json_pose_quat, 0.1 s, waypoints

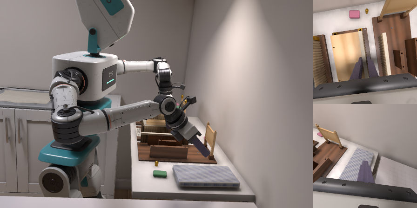R 593 -253 1044, 61 35 -71, 50 -87 0, 0. L 422 128 991, 18 4 -98, 25 -97 0, 18. Base. Camera 518 -1215 1473, -12 96 -27, 98 15 10
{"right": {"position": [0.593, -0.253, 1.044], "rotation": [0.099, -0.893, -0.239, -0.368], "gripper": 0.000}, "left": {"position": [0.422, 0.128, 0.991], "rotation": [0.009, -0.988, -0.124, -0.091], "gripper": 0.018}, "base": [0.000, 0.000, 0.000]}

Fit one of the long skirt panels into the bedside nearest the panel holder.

{"right": {"position": [0.592, -0.253, 1.045], "rotation": [0.100, -0.893, -0.239, -0.368]}, "left": {"position": [0.423, 0.128, 0.989], "rotation": [0.010, -0.989, -0.121, -0.090], "gripper": 0.032}}
